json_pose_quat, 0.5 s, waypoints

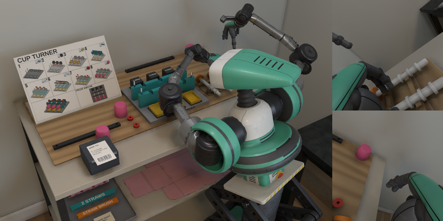R 532 -422 192, 0 0 -100, 89 -45 0, 95, tips 14 -8 124, 24 102 125, 7 102 126, -10 40 66, -21 40 59. L 484 -297 82, -6 -25 -97, 20 95 -26, 32, tips 15 -23 125, 23 -71 125, 6 -70 125, -10 -40 66, -22 -40 59. Base. Camera -501 979 1064, 58 -54 -61, -69 -73 -1
{"right": {"position": [0.532, -0.422, 0.192], "rotation": [0.000, 0.853, 0.522, -0.002], "gripper": 0.095, "thumb": [0.014, -0.008, 0.124], "index": [0.024, 0.102, 0.125], "middle": [0.007, 0.102, 0.126], "ring": [-0.010, 0.040, 0.066], "little": [-0.021, 0.040, 0.059]}, "left": {"position": [0.484, -0.297, 0.082], "rotation": [0.015, -0.104, -0.986, 0.129], "gripper": 0.032, "thumb": [0.015, -0.023, 0.125], "index": [0.023, -0.071, 0.125], "middle": [0.006, -0.070, 0.125], "ring": [-0.010, -0.040, 0.066], "little": [-0.022, -0.040, 0.059]}, "base": [0.000, 0.000, 0.000]}

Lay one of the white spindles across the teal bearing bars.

{"right": {"rotation": [0.002, 0.852, 0.524, -0.003], "thumb": [0.015, -0.008, 0.124], "index": [0.024, 0.102, 0.126], "little": [-0.021, 0.039, 0.058]}, "left": {"position": [0.483, -0.297, 0.046], "rotation": [0.014, -0.103, -0.986, 0.129], "gripper": 0.014, "thumb": [0.015, -0.033, 0.125], "index": [0.023, -0.061, 0.126], "middle": [0.006, -0.061, 0.125], "little": [-0.021, -0.040, 0.059]}}
